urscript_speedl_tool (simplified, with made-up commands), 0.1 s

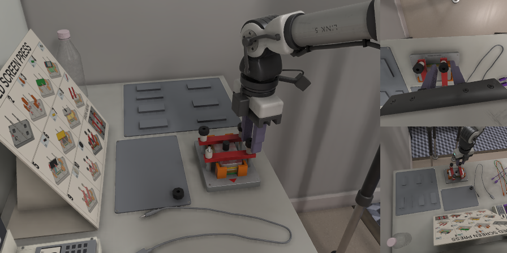R 127 436 577, 0 100 0, 33 0 -94, 32. Base. Camera 1268, 0 57 82, 100 0 0

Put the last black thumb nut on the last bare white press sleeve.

speedl(in_tool([-0.014, -0.005, -0.085, 0.00, 0.00, -0.16]), a=5)
rq_move(171)
set_base([0.000, 0.000, 0.00])
